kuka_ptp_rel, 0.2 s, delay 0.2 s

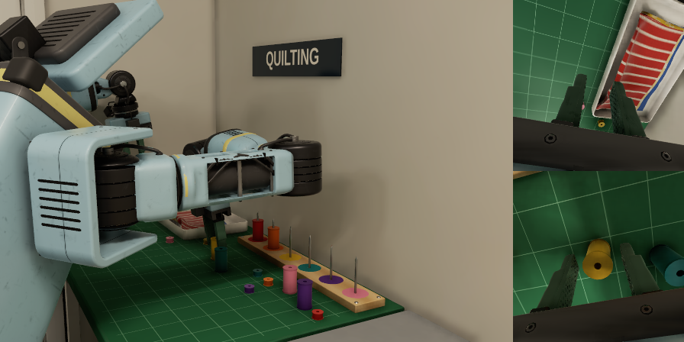R joints 126 38 -93 105 82 -90 105, 534 -178 40, 11 -9 -99, -60 -80 1, 48. L joints 142 21 -94 61 -79 89 -82, 672 149 196, 15 -9 -98, 83 -54 17, 28. Torso joints 280. Base. Camera -527 -767 418, 90 41 -17, 42 -91 0

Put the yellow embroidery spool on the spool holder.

; hold
